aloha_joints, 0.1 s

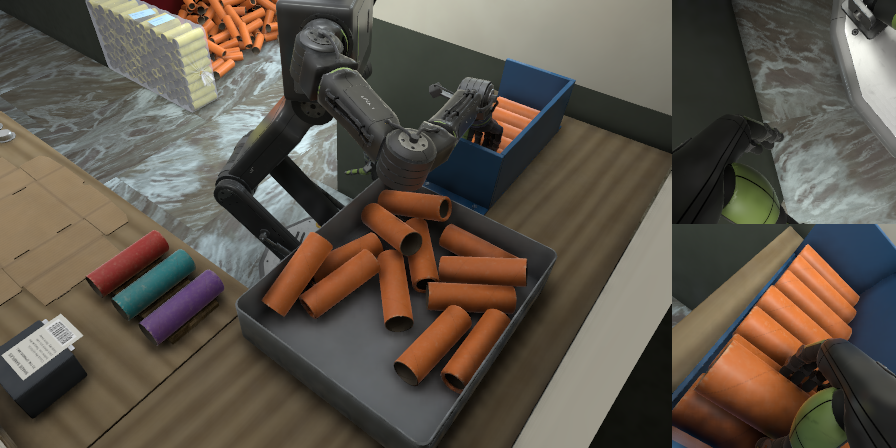R joints 76 48 -88 120 73 -60 8, 395 -102 880, -4 -15 -99, 43 89 -15, 66, tips 15 7 124, 21 88 125, 4 88 125, -13 87 122, -27 87 110. L joints -7 16 -25 28 11 -24 15, 37 344 354, -68 15 -72, -74 -9 67, 96, tips 15 12 123, 21 -106 124, 4 -106 125, -13 -107 122, -28 -104 102. Torso joints 401. Base. Camera 308 -1180 1685, -16 68 -71, 97 22 -1
[-0.124, 0.271, -0.437, 0.481, 0.187, -0.426, 0.259, 1.00, 0.015, 0.012, 0.123, 0.021, -0.106, 0.124, 0.004, -0.106, 0.125, -0.013, -0.107, 0.122, -0.028, -0.104, 0.102, 1.331, 0.844, -1.533, 2.087, 1.272, -1.040, 0.134, 0.69, 0.015, 0.007, 0.124, 0.021, 0.088, 0.125, 0.004, 0.088, 0.125, -0.013, 0.087, 0.122, -0.027, 0.087, 0.110, 0.401, 0.000, 0.000, 0.000]

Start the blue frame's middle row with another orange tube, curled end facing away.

[-0.125, 0.272, -0.437, 0.484, 0.187, -0.428, 0.259, 1.00, 0.015, 0.012, 0.123, 0.021, -0.106, 0.124, 0.004, -0.106, 0.125, -0.013, -0.107, 0.122, -0.028, -0.104, 0.102, 1.329, 0.840, -1.539, 2.083, 1.268, -1.049, 0.136, 0.69, 0.015, 0.007, 0.124, 0.020, 0.089, 0.125, 0.004, 0.086, 0.125, -0.013, 0.087, 0.122, -0.028, 0.089, 0.109, 0.401, 0.000, 0.000, 0.000]
